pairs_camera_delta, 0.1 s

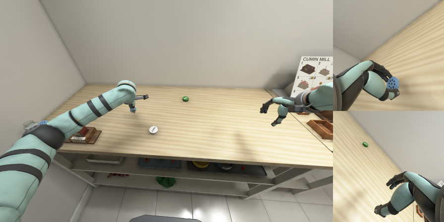R 402 23 438, 0 73 68, 7 -68 73, 56, tips 13 5 104, 18 73 105, 3 73 105. L -193 -13 640, 1 73 69, 44 61 -66, 29, tips 13 -18 105, 18 -60 105, 3 -60 105. Base. Camera 494, -1 -73 -68

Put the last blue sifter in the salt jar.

R: position x=+0 y=+0 z=+0 rotation rx=+0.0 ry=+0.1 rz=+0.0 grip=-1 thumb thumb_x=+0 thumb_y=+0 thumb_z=+0 index index_x=+0 index_y=+0 index_z=+0 middle middle_x=+0 middle_y=+0 middle_z=+0 | L: position x=-54 y=+2 z=-17 rotation rx=-0.4 ry=-0.1 rz=+0.0 grip=-15 thumb thumb_x=+1 thumb_y=-15 thumb_z=-3 index index_x=-1 index_y=+11 index_z=-3 middle middle_x=+0 middle_y=+5 middle_z=-1 | base forward=+0 left=+0 turn_left=+0.0
